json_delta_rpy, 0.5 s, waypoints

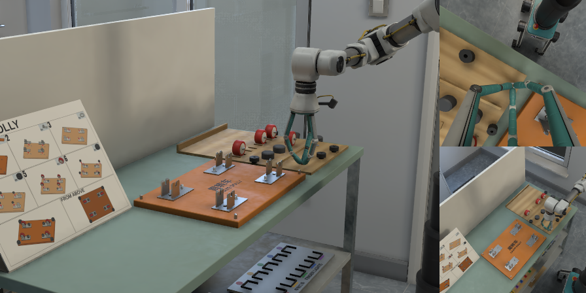R 424 -151 35, 0 1 -100, 25 97 1, 3, tips 0 -8 199, 7 4 199, -6 3 199. Base. Camera 166 1819 636, 24 -93 -27, -97 -25 0

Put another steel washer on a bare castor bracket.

{"arm": {"position": {"x": 4.9, "y": 6.5, "z": 32.1}, "grip": 0.00, "thumb": {"thumb_x": 0.0, "thumb_y": 7.2, "thumb_z": -2.3}, "index": {"index_x": -8.8, "index_y": -5.6, "index_z": -3.6}, "middle": {"middle_x": 9.1, "middle_y": -5.3, "middle_z": -3.6}}, "base": {"forward": 0.0, "left": 0.1, "turn_left": 0.0}}
